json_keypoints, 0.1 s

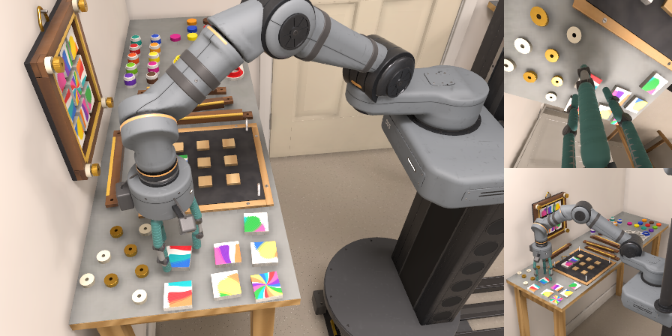R 631 177 39, 0 0 -100, -36 -93 0, 67. Camera 544 667 700, -9 -72 -69, -99 12 0
{"arm": {"points": [630.6, 177.3, 158.6, 646.5, 217.6, 38.5, 614.8, 136.6, 38.7]}}

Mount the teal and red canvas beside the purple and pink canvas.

{"arm": {"points": [632.3, 175.8, 154.6, 648.3, 216.4, 34.6, 616.7, 135.3, 34.6]}}
